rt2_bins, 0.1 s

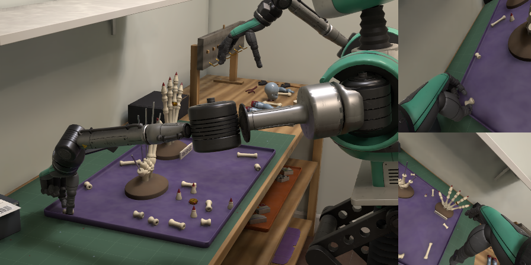R 461 -300 299, 0 0 -100, 100 0 0, 96, tips 15 -12 123, 21 106 124, 4 106 125, -13 107 122, -28 104 102. L 719 258 27, 0 0 -100, -77 64 0, 13, tips 15 -27 124, 15 -66 125, 7 -44 75, -10 -40 66, -22 -39 60. Base. Camera -6 1385 644, 31 -90 -31, -94 -34 3

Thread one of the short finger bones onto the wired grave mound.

0 128 128 128 128 128 128 0 128 128 128 128 128 128 128 128 128 128 128 128 128 128 128 128 128 126 128 128 128 220 128 128 128 128 128 128 128 128 128 128 128 128 128 128 128 128 128 128
